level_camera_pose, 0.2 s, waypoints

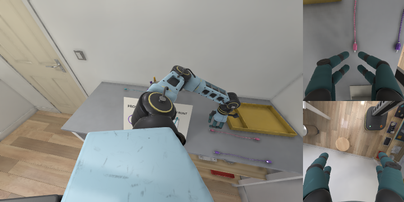R 310 158 -546, 0 100 0, -7 0 100, 112, tips 19 -66 131, 19 66 131, -19 66 131, -19 -66 131. L 411 594 357, 3 100 -1, -22 0 -97, 19, tips 19 18 131, 19 -18 131, -19 -18 131, -19 18 131. Base. Head 86 46. Camera 671, 0 72 69, 100 0 0
R577539113500600500493500600112t500500500i500500500m500500500r500500500 L603648339503600499478500403019t500500500i500500500m500500500r500500500 B500500500 E500500

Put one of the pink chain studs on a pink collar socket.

L603652338504600499477500403019 E499500
